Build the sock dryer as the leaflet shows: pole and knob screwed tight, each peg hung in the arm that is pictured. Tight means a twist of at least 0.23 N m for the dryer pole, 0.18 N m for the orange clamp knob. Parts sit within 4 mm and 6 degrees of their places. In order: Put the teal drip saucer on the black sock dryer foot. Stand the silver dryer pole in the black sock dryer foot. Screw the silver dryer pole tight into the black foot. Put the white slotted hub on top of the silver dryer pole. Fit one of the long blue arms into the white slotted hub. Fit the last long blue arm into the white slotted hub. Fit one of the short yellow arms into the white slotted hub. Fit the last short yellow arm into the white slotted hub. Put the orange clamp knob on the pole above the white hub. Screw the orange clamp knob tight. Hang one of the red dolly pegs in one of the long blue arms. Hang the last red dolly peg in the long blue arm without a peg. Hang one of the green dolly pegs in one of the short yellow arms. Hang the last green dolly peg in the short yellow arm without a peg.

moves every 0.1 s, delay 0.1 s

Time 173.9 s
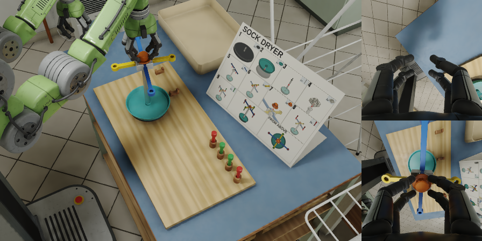C553 R469708472500600499592500540024t518480646i518520646m482520646r482479647e428670411 L401740534500600500599500487031t519524647i518476647m482476647r482524647e362698471

R499499498500442500500
R499500498500441500500
R499499499501441500500e498487497
R500499499500442500500e499492498
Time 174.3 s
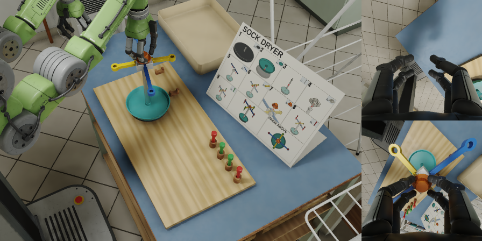C553 R469708472500600500521500598024t518480646i518520646m482520647r482480647e426664410 L401740534500600500599500487031t519524647i518476647m482476647r482524647e362698471

R500499498500442500500
R499500498500441500500e501500500
R499499499500442500500
R499500499500442500500e501502501
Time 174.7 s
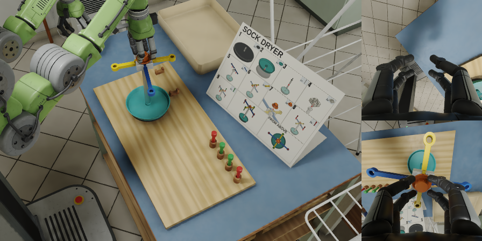C553 R469708472500600500441500581024t518480646i518520646m482520647r482480647e426663409 L401740534500600500599500487031t519524647i518476647m482476647r482524647e362698471

R500499499500441500500e501501501
R500500498500442500500e501500500
R500498498500442500500e501499500
R499500498500442500500e501503501 Le501499501
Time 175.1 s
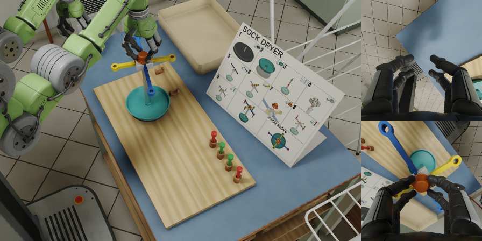C553 R469708472500600500401500510024t518480646i518520646m482520647r482480647e426663409 L401740534500600500599500487031t519524647i518476647m482476647r482524647e362698471

R499499498500441500500
R499499499501441500500e500499500 Le500498500
R500499499501442500500e501501501
R500500498500446499500e501501501
